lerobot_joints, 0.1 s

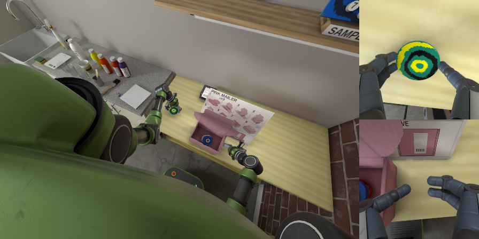R joints 9 -20 110 44 -70 57, 458 -202 83, 59 -6 -81, 1 -100 8, 28, tips 0 -23 129, 12 22 131, -12 22 130. L joints 20 18 69 39 -94 75, 560 317 43, 4 0 -100, 10 -99 0, 76, tips 0 45 145, 12 -48 147, -12 -48 146. Torso joints 780. Base. Camera 92 30 916, 41 21 -89, 44 -90 0
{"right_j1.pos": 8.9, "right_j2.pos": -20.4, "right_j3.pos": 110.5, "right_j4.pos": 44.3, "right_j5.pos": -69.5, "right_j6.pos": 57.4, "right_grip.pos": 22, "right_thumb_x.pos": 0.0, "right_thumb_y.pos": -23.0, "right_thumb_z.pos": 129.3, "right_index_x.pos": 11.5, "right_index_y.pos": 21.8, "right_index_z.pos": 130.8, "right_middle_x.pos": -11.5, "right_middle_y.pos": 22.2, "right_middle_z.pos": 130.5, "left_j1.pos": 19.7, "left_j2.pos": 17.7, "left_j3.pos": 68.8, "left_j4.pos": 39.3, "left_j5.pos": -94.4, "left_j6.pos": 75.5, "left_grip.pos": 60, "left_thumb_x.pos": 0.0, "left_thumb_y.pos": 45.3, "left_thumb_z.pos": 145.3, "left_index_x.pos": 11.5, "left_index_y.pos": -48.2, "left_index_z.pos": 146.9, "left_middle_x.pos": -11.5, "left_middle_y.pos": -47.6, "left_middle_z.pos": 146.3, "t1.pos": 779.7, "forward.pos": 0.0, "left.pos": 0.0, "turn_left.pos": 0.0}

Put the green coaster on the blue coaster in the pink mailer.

{"right_j1.pos": 9.0, "right_j2.pos": -20.5, "right_j3.pos": 110.5, "right_j4.pos": 44.3, "right_j5.pos": -69.5, "right_j6.pos": 57.3, "right_grip.pos": 22, "right_thumb_x.pos": 0.0, "right_thumb_y.pos": -22.6, "right_thumb_z.pos": 129.2, "right_index_x.pos": 11.5, "right_index_y.pos": 21.6, "right_index_z.pos": 130.7, "right_middle_x.pos": -11.5, "right_middle_y.pos": 22.3, "right_middle_z.pos": 130.4, "left_j1.pos": 18.5, "left_j2.pos": 9.7, "left_j3.pos": 87.4, "left_j4.pos": 40.4, "left_j5.pos": -100.9, "left_j6.pos": 82.0, "left_grip.pos": 49, "left_thumb_x.pos": 0.0, "left_thumb_y.pos": 29.0, "left_thumb_z.pos": 144.1, "left_index_x.pos": 11.5, "left_index_y.pos": -33.2, "left_index_z.pos": 146.6, "left_middle_x.pos": -11.5, "left_middle_y.pos": -33.1, "left_middle_z.pos": 146.0, "t1.pos": 779.8, "forward.pos": 0.0, "left.pos": 0.1, "turn_left.pos": 0.0}
